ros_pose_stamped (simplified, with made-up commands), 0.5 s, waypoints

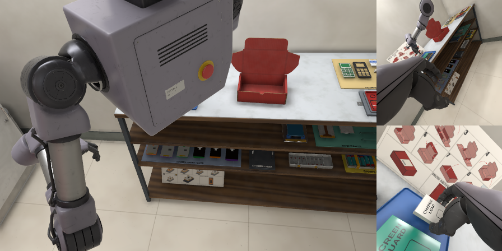R 545 -458 78, 0 0 -100, 66 -75 0, 51, tips 15 14 124, 24 81 125, 5 81 125, -12 42 58, -27 39 53. L 268 200 173, 1 -11 -99, -11 99 -11, 50, tips 15 -15 124, 23 -79 125, 5 -79 125, -11 -40 66, -27 -38 59. Base. Camera -497 321 987, 56 -42 -71, -67 -74 -9
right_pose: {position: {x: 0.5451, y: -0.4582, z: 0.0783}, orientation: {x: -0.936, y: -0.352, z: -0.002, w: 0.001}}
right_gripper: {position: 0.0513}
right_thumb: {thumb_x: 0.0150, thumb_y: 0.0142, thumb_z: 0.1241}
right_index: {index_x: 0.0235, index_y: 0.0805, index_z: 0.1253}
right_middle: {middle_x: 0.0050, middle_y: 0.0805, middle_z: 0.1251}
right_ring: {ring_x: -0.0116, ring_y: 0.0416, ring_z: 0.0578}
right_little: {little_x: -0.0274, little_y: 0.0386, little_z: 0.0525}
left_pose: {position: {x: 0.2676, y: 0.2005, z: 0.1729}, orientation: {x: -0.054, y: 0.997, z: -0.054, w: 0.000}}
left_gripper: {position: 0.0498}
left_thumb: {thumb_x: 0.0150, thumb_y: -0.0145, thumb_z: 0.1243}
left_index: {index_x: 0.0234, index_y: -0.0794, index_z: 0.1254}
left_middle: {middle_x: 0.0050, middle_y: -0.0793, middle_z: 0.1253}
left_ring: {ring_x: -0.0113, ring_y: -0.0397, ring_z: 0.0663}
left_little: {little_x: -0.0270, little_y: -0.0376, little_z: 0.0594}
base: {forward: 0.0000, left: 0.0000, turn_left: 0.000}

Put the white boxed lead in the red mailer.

right_pose: {position: {x: 0.4390, y: -0.4656, z: 0.1156}, orientation: {x: -0.940, y: -0.341, z: 0.000, w: 0.002}}
right_gripper: {position: 0.0366}
right_thumb: {thumb_x: 0.0157, thumb_y: 0.0215, thumb_z: 0.1233}
right_index: {index_x: 0.0236, index_y: 0.0766, index_z: 0.1248}
right_middle: {middle_x: 0.0050, middle_y: 0.0773, middle_z: 0.1244}
right_ring: {ring_x: -0.0114, ring_y: 0.0414, ring_z: 0.0582}
right_little: {little_x: -0.0271, little_y: 0.0381, little_z: 0.0531}
left_pose: {position: {x: 0.2671, y: 0.2004, z: 0.1728}, orientation: {x: -0.054, y: 0.997, z: -0.054, w: 0.001}}
left_gripper: {position: 0.0500}
left_thumb: {thumb_x: 0.0151, thumb_y: -0.0143, thumb_z: 0.1243}
left_index: {index_x: 0.0236, index_y: -0.0796, index_z: 0.1254}
left_ring: {ring_x: -0.0115, ring_y: -0.0405, ring_z: 0.0664}
